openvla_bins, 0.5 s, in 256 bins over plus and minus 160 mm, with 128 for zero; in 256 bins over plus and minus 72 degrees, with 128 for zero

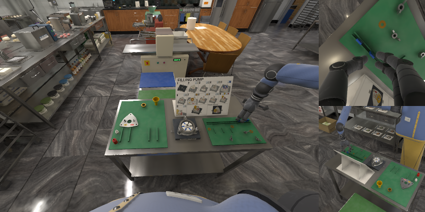R 594 86 827, -3 73 68, -66 50 -56, 19, tips 0 -22 176, 15 20 178, -15 20 178. Base. Camera 722, -1 -68 -73

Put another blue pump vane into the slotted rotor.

128 133 133 128 128 128 29 128 130 128 128 127 128 128 126 128 128 128 128
